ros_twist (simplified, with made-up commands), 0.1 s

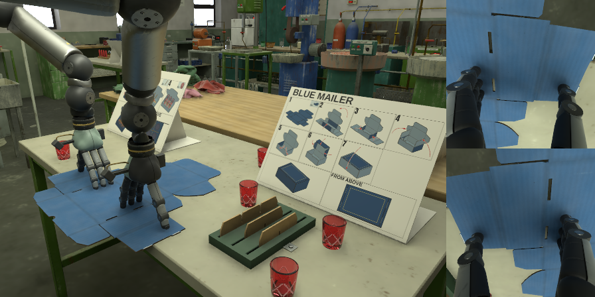R 485 -152 797, 0 1 -100, 1 100 1, 126, tips 0 -76 145, 23 74 147, 0 74 147, -23 75 147. L 485 149 797, 0 0 -100, 0 100 0, 126, tips 0 77 145, 23 -74 146, 0 -74 146, -23 -74 146. Base. Camera 99 -822 1220, 65 68 -33, 72 -69 -1

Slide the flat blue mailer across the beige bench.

right_twist: {linear: {x: 0.036, y: -0.006, z: 0.000}, angular: {x: 0.00, y: 0.00, z: 0.00}}
right_gripper: {position: 0.118}
right_thumb: {thumb_x: 0.000, thumb_y: 0.000, thumb_z: 0.000}
right_index: {index_x: 0.000, index_y: 0.000, index_z: 0.000}
right_middle: {middle_x: 0.000, middle_y: 0.000, middle_z: -0.010}
right_ring: {ring_x: 0.000, ring_y: 0.000, ring_z: 0.000}
left_twist: {linear: {x: 0.029, y: 0.000, z: -0.001}, angular: {x: 0.00, y: 0.00, z: 0.00}}
left_gripper: {position: 0.118}
left_thumb: {thumb_x: 0.000, thumb_y: 0.000, thumb_z: 0.000}
left_index: {index_x: 0.000, index_y: 0.000, index_z: 0.000}
left_middle: {middle_x: 0.000, middle_y: 0.000, middle_z: 0.000}
left_ring: {ring_x: 0.000, ring_y: 0.000, ring_z: 0.000}
cmd_vel: {linear: {x: 0.003, y: 0.000}, angular: {z: 0.00}}
